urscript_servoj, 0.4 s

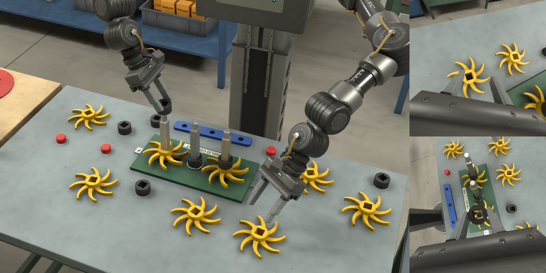R joints 107 31 -112 100 -45 20 -101, 557 -108 1061, 2 50 -87, 100 -5 0, 40. L joints 89 32 -114 74 -29 1 -82, 724 219 936, 48 -37 -80, -61 -79 0, 57. Torso joints 791. Base. Camera 1608 386 1932, -72 -25 -65, -34 94 1
servoj([1.8589, 0.5483, -1.9509, 1.7399, -0.7844, 0.3498, -1.7695]) # right
rq_move(161) # right
servoj([1.5495, 0.5666, -1.9862, 1.2983, -0.5110, 0.0167, -1.4309]) # left
rq_move(122) # left
set_torso([0.791])
set_base([0.000, 0.000, 0.0000])

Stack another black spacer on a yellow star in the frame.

servoj([1.8564, 0.5499, -1.9518, 1.7417, -0.7822, 0.3449, -1.7692]) # right
rq_move(183) # right
servoj([1.5223, 0.5403, -1.9949, 1.2361, -0.4816, -0.0293, -1.3591]) # left
set_torso([0.792])
